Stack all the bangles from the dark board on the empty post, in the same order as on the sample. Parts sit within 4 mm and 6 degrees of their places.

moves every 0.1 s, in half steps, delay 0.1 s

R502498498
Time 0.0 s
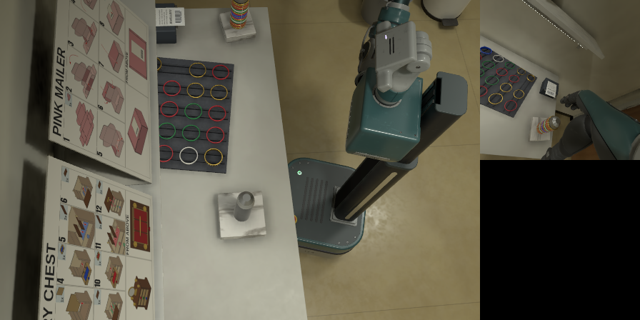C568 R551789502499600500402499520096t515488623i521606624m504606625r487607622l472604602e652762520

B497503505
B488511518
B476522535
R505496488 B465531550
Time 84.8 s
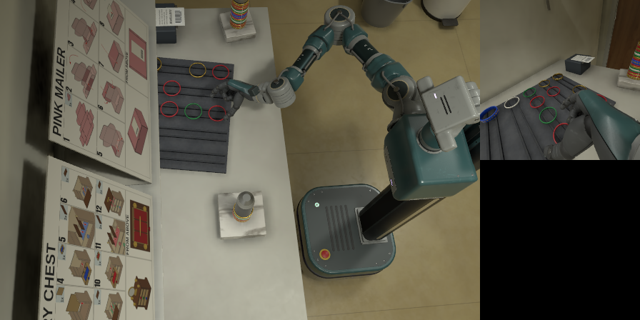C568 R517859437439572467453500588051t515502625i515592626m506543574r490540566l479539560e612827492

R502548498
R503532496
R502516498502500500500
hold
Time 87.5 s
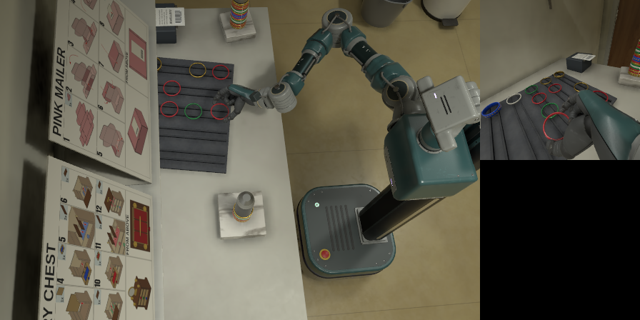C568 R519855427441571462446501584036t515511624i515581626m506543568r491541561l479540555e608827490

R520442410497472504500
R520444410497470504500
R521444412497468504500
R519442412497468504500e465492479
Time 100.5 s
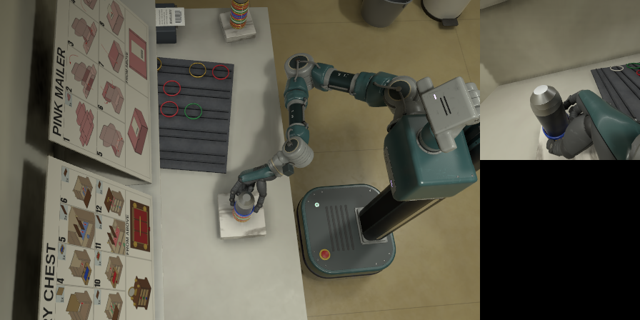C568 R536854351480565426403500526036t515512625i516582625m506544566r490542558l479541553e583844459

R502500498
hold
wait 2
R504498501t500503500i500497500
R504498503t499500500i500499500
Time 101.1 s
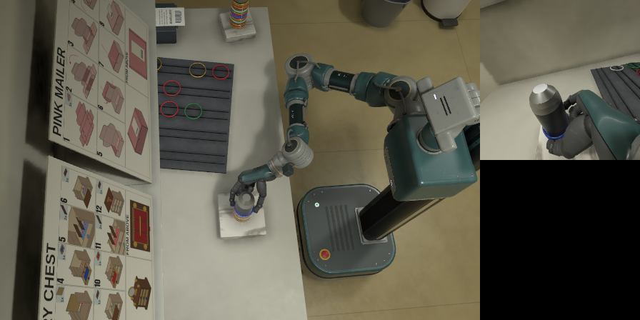C568 R536854351480565426403500526036t515512625i516582625m506544566r490542558l479541553e583844459

R503500505t500499500i500501500
R505498507t500498500i500501500
R507494516t500498500i500502500
R508492530t500497500i500503500
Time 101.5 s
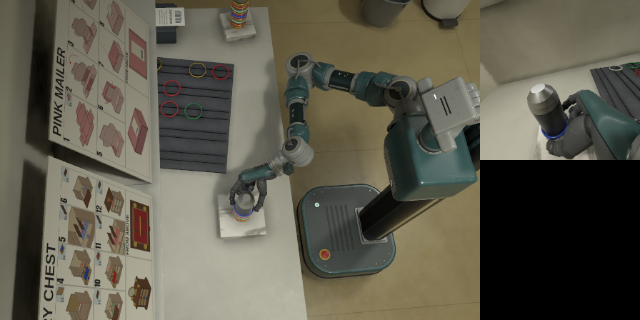C568 R537854352480565426403500526038t515510625i515584625m506544566r490542558l479541553e584844461

R509490551t500492500i500508500m500499503r500500502l500500502
R503488570m500499505r500499505l500500503e540468569
R480492582502508498500i500505500m500500506e538462566
R457498587502516498500t501497500m500500505r500499505e538466558
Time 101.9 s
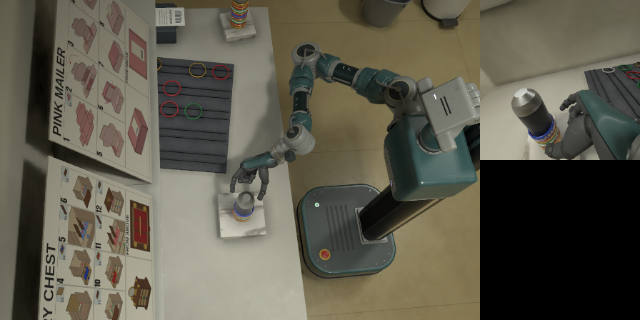C568 R537852365479565427404500527049t514503625i515591625m506543569r490541562l478541556e591838473

R440504586502520498500r500500502l500500502
R435506585502524498500m500500502r500500502
R433506583502528498500
R433506583504532499500m500500501l500499501
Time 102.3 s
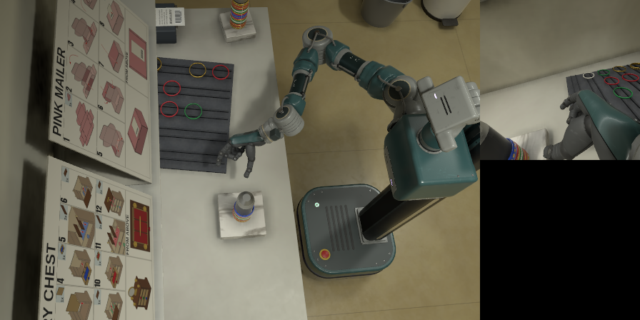C568 R522853386467566433410501544052t515501625i515592625m506544574r490541565l478541558e597834480

R433508583505534497500l501498502e503490507
R433508581503534496500e498492502
R433506581504534499500e494494499
R433504581504534499500e491496494
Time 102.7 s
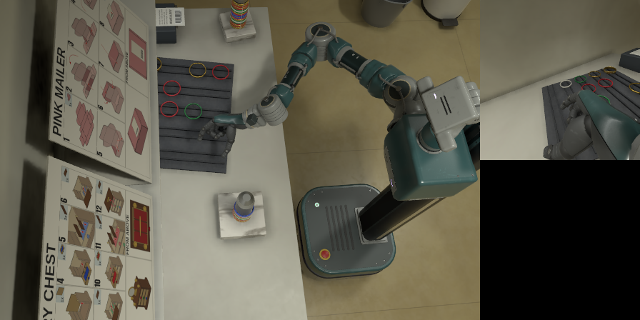C568 R506855405454569444424501565051t515501625i515592625m506543574r490540566l479539560e597833481

R433504581505534497500e486498489
R433506581504534499500e484500487
R433506581504532499500e483500484
R434508579502528498500e479500482
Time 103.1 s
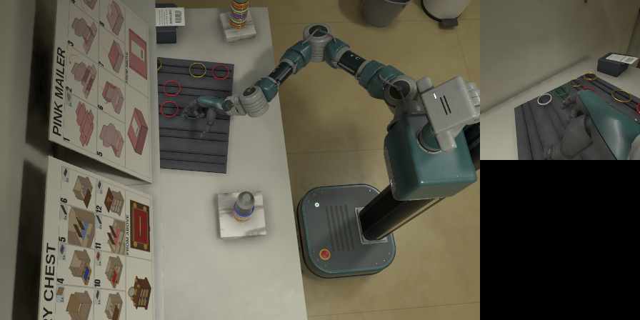C568 R493856421444571457440501580051t515501625i515592625m506543574r490540566l479539560e593832478

R436514575502524498500e481502482
R444524567502520498500e481506480
R460538547502514500500e487510483
R478548528502508500500
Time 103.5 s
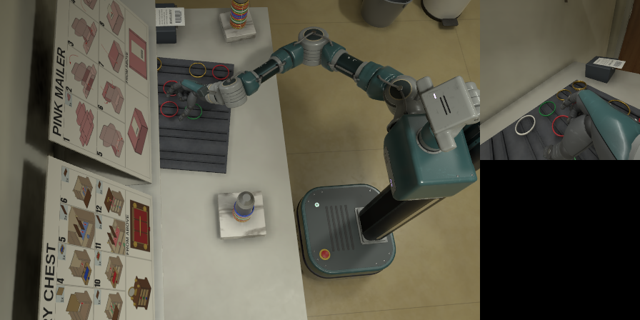C568 R478862438439572468454501589051t515501625i515592625m506543574r490540566l479539560e590833474

R491544513
R499530504
R502514498
hold
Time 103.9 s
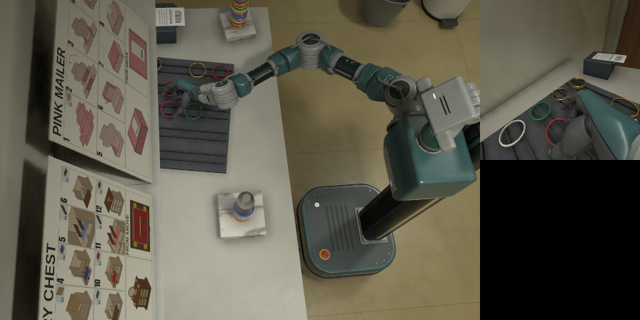C568 R477869440438572469455500590051t515501625i515592625m506543574r490540566l479539560e590836473

hold
hold
R500514498t500504500i500494500
R500526498t500510500i500489500
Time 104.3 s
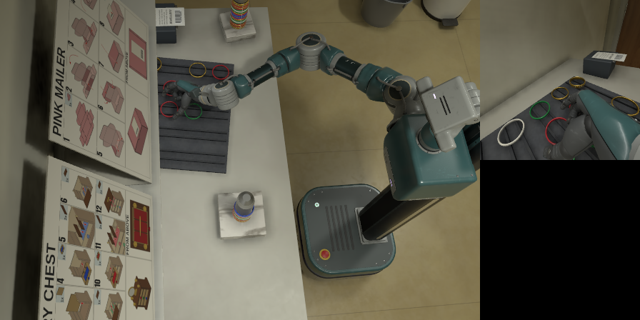C568 R477870440438572469455500590050t515502625i515591625m506543574r490540566l479539560e590836473

R502528498t500510500i500495500
R502520498t500503500i500495500
R504512499t500502500
R502502498t500502500
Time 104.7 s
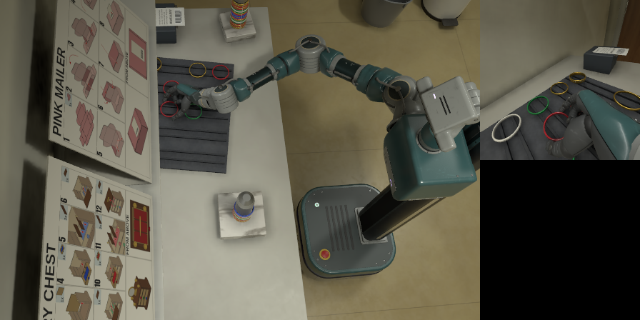C568 R477875440438572469455500590038t516509625i515582625m506543574r490540566l479539560e590838472

hold
Rt499500500i500498500
Rt500503500i500494500m500500498r500500499l500501498
Rm500500497r500500497l500500497
Rt500504500m500500497
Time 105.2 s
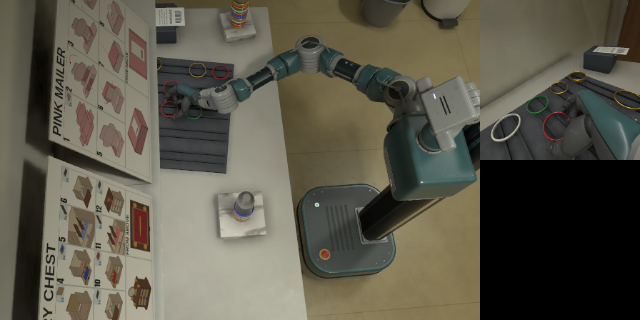C568 R477875440438572469455500590037t515510625i515581626m506543573r490540565l479539559e590838472

Rt500505500m500500497r500500497l500500498
R502496498m500500497r499500497l500501498
R502484498m500500497
R505468497
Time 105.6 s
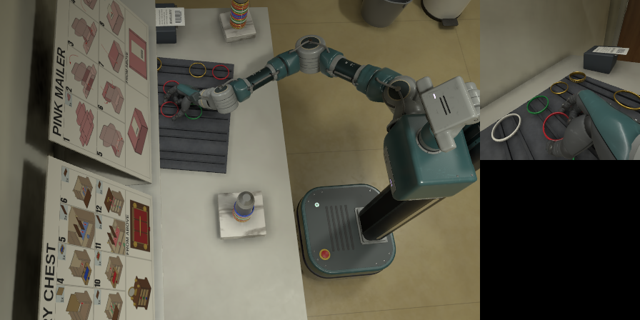C568 R477874440438572469455500590037t515510625i515580626m506544569r490540561l478540555e590838472

R508448489500498502500t501505499r500501499l500500499
R516434479500496502500e500474512
R528426459500490500500
R540426441500484500500
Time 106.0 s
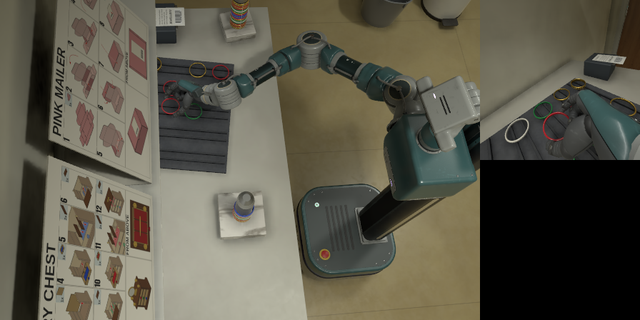C568 R480861435439572467452500588036t516510624i515580626m506543568r490541560l478540554e590833475

R549436428498480502500
R554446419497478504500t500504500
R555452417498476502500t500503500e502488509
R555452417498474502500e499484506
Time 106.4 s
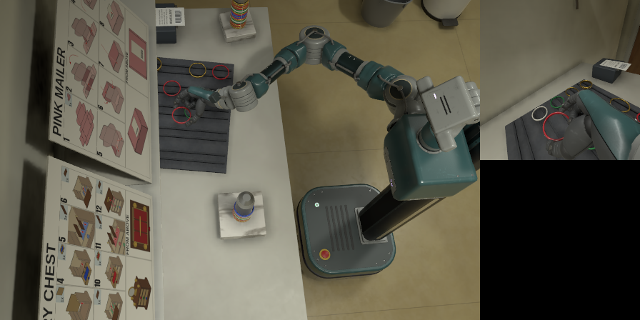C568 R491849419444570457439500579037t515510624i515580626m506543568r490541560l478540554e591831477

R555452417496472501500i500497499r500500501l501500501e497484504
R557452415496472501500t500504500i500496499
R555452417497472504500
R555452415497470504500i500496500
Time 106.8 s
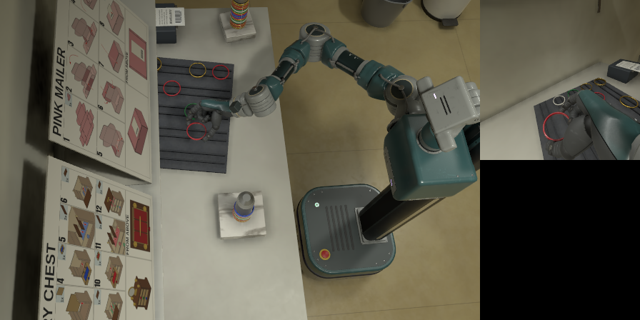C568 R503839401452568445424501566037t515510624i515580625m506543568r490541561l479540555e590828477

R555452415498470502500
R555454415498472502500e482488488
R556458413495472503500
R558462413496474501500
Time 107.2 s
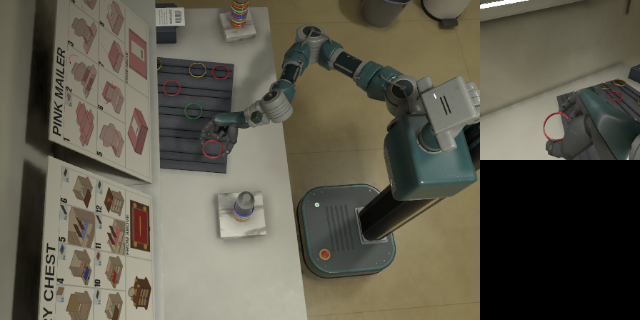C568 R517828380466566433411500546037t515510624i515580625m506543568r490541561l479540555e586827473

R558466411498474502500m500500501
R558470411498476502500e469494461
R558478413498480502500e468494457
R554486419498484502500e469500451
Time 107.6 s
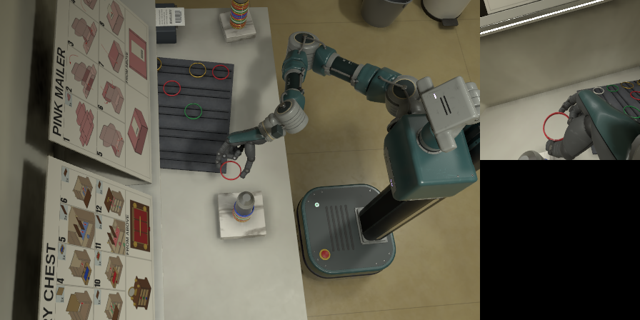C568 R527823364475565428406500533037t515510624i515580625m506543569r490541561l479540555e579826464

R546496430500488502500e474506456
R537504444500492502500e481506464
R526512462
R516514479
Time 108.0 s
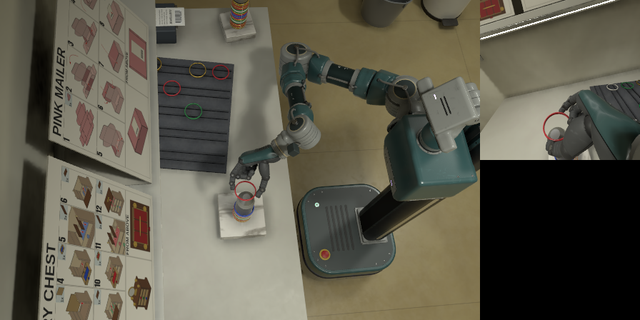C568 R535824351479564426404499527037t515510624i515580625m506543569r490541561l479540555e574827456

R508510491
hold
R502500498
hold
R502502498
R501510496
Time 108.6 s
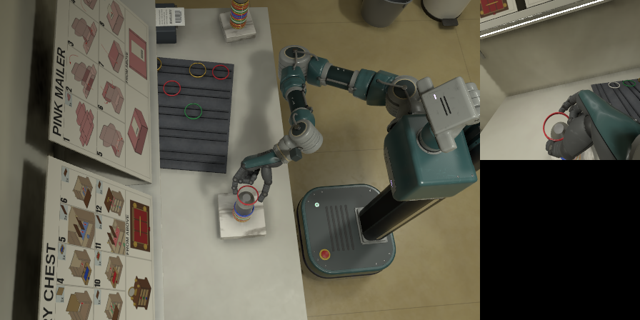C568 R536825351479564426404499527037t515510624i515580625m506543569r490541561l479540555e574828455

R501522496
R501536496
R502546500
R504556503
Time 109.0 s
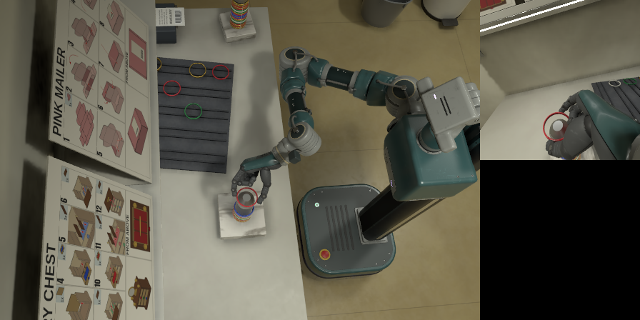C568 R536831350479564426404499527037t515510624i515580625m506543569r490541561l479540555e576832456

R504560503500500498500
R502558500e518524512
R502552498
R502542498500498500500
